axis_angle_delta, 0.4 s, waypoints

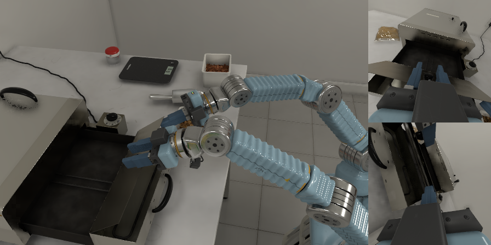R 705 115 1016, 83 50 -25, 38 -17 91, 0. L 738 277 1050, 92 9 -37, 10 -99 0, 39. Camera 450 804 1668, 20 -72 -67, -97 -23 -5

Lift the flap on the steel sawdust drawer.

right position: 0.1 0.0 0.0; rotation: 0.11 -0.99 0.01 0.6; gripper: 0.0
left position: 0.0 -0.1 -0.1; rotation: -0.26 -0.04 -0.96 0.1; gripper: 4.2
